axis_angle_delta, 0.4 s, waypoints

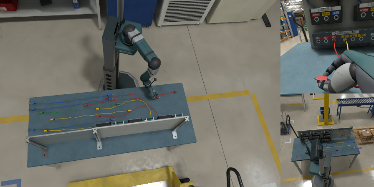R 431 -307 933, 72 1 -69, 6 -100 4, 1, tips 16 35 124, 16 59 125, 7 44 68. Base. Camera 200 -1088 2802, 3 38 -92, 98 19 11

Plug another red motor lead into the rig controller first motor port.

position: 0.0 0.1 0.6; rotation: -0.25 0.17 -0.95 0.1; gripper: 0.0; thumb: 0.1 1.2 -0.4; index: 0.1 -1.0 -0.4; middle: 0.0 0.0 -0.5
base: 0.0 0.0 0.0
